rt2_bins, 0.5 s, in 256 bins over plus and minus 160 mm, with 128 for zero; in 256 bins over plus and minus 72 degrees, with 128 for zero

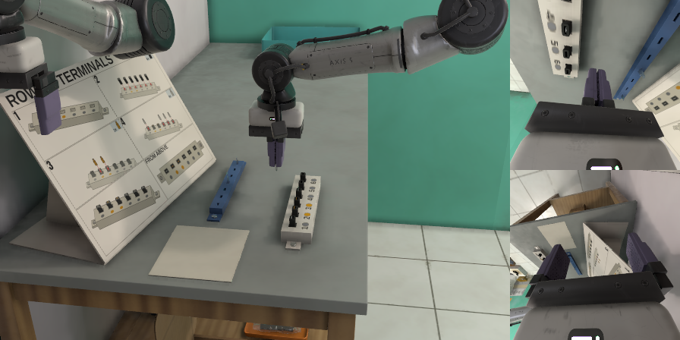R 507 -246 265, 0 0 -100, 0 -100 0, 94. L 162 52 76, 0 0 -100, 0 -100 0, 1. Camera 1155 193 519, -89 -16 -42, -17 99 -2

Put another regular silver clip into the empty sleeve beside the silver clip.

0 128 128 128 128 128 128 0 140 161 122 128 128 128 255
